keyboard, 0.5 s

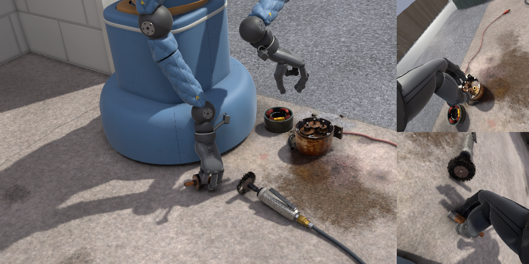R -64 948 1179, -30 93 19, 36 30 -88, 23, tips 17 27 123, 25 66 125, 6 66 125, -13 40 67. L 203 699 1267, 0 100 0, -99 0 -17, 30, tips 17 -24 124, 26 -70 124, 6 -70 124, -13 -40 67. Camera 971, -6 55 84, 99 10 0

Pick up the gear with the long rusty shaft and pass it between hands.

R> x6 thumb 0 6 -2 index 0 -4 -1 middle 0 -6 -1 ring 0 0 -1
